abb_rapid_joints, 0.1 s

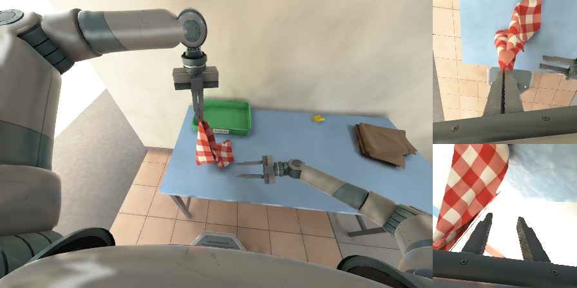R joints 30 48 -66 99 137 -40 47, 473 -71 136, 1 97 -24, -84 -12 -53, 46. L joints 103 30 -92 108 108 -92 92, 527 103 418, -11 0 -99, 25 -97 -3, 2. Torso joints 861. Base. Head 5 52. Camera 131 5 778, 61 5 -79, 9 -100 0
T_ROB_R: MoveAbsJ [30.3,48.4,-65.7,98.8,137.5,-39.6,47.2], vmax, fine, tool0;
T_ROB_R: g_MoveTo 46.4;
T_ROB_L: MoveAbsJ [103.5,30.1,-92.1,107.9,108.3,-92.2,92.2], vmax, fine, tool0;
T_ROB_L: g_MoveTo 2.4;
Set_torso [860.7];
Set_base [0.0,0.0,0.0];
Set_head [5.1,52.1];

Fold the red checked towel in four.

T_ROB_R: MoveAbsJ [26.7,48.1,-66.3,101.9,141.5,-31.5,50.4], vmax, fine, tool0;
T_ROB_L: MoveAbsJ [103.5,30.1,-92.1,107.9,108.3,-92.2,92.1], vmax, fine, tool0;
T_ROB_L: g_MoveTo 0.0;
